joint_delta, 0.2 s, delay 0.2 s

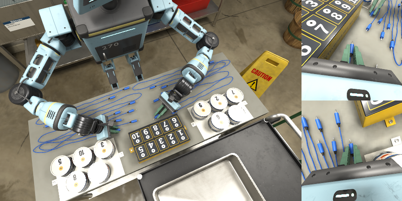R joints 93 50 -75 99 94 -67 141, 519 -176 15, 5 49 -87, 99 -11 0, 12. L joints 81 44 -73 104 87 -37 154, 524 58 15, 25 -78 -57, -95 -31 0, 12. Torso joints 430. Base. Camera 825 -92 876, -41 15 -90, 37 93 -1

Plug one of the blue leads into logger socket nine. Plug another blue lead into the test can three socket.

R553487494514462435485488 L570473492493488409478488 B500500500
